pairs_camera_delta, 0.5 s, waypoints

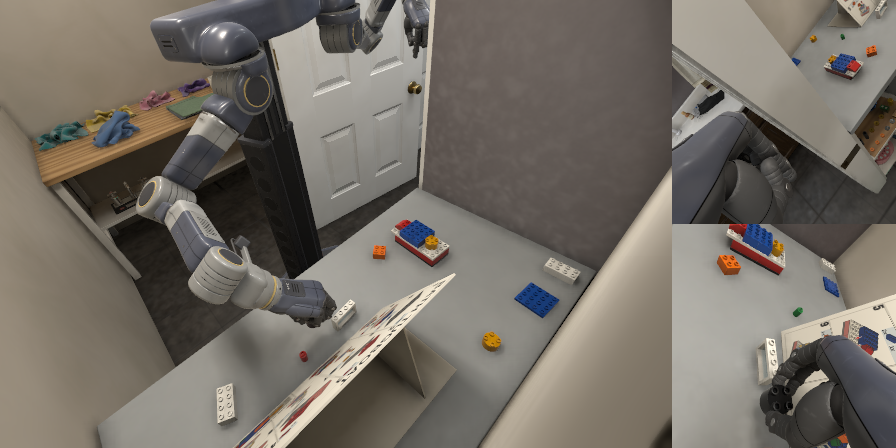R -51 189 652, 12 73 67, 96 -27 12, 23, tips 15 28 124, 24 66 125, 5 66 125, -10 43 56, -22 42 51. L 238 -510 953, 13 73 67, -32 -61 72, 0, tips 21 -44 80, 17 -48 125, 6 -43 75, -10 -41 66, -23 -38 59. Base. Camera 651, -13 -73 -67

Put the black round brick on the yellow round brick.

R: position x=+98 y=-67 z=+37 rotation rx=+0.3 ry=+1.9 rz=+1.3 grip=-14 thumb thumb_x=+4 thumb_y=+37 thumb_z=-17 index index_x=-3 index_y=-20 index_z=-7 middle middle_x=+0 middle_y=-18 middle_z=-8 ring ring_x=+0 ring_y=+0 ring_z=+0 little little_x=+0 little_y=+0 little_z=+0 | L: position x=+0 y=+0 z=+0 rotation rx=-0.1 ry=+0.0 rz=+0.0 thumb thumb_x=+1 thumb_y=-1 thumb_z=+0 index index_x=+0 index_y=+0 index_z=+0 middle middle_x=+0 middle_y=+0 middle_z=+0 ring ring_x=+0 ring_y=+0 ring_z=+0 little little_x=+0 little_y=+0 little_z=+0 | base forward=+0 left=+0 turn_left=+0.0
